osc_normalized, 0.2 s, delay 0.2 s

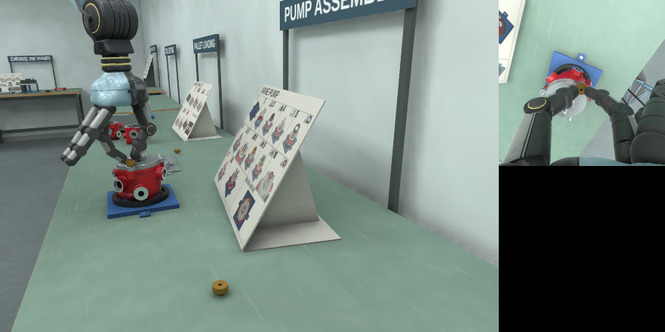R 527 -222 141, 1 -1 -100, -97 -25 -1, 8, tips 0 -17 176, 30 126 156, 0 14 178, -30 120 161. Base. Camera 438 -1064 338, 40 87 -28, 90 -42 -2

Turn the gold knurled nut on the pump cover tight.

[-0.003, 0.000, 0.000, 0.007, 0.013, -0.219, 0.91, 0.000, -0.009, -0.006, 0.000, 0.000, 0.000, 0.000, 0.000, 0.000, 0.000, 0.000, 0.000, 0.000, 0.000, 0.000]
